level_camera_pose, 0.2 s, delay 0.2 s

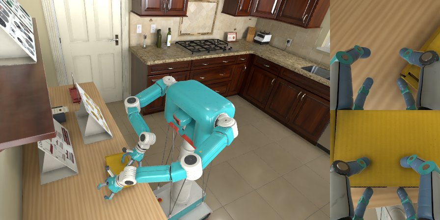R -122 961 846, -45 88 -16, 31 32 89, 67, tips 0 -41 123, 41 0 123, 0 40 123, -40 0 123. L -218 980 700, -60 77 19, -14 -34 93, 65, tips 0 39 123, 39 0 123, 0 -39 123, -40 0 123. Base. Camera 1029, 5 55 83, 100 -9 0
R470740461455588484531532589067t500500500i500500500m500500500r500500500 L445745425440577519486466593065t500500500i500500500m500500500r500500500 B500500500

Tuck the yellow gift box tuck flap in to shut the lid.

R470743462455588484531532589064t500503500i497500500m500499499r499500500 L446745425440577519486466593067t500501500
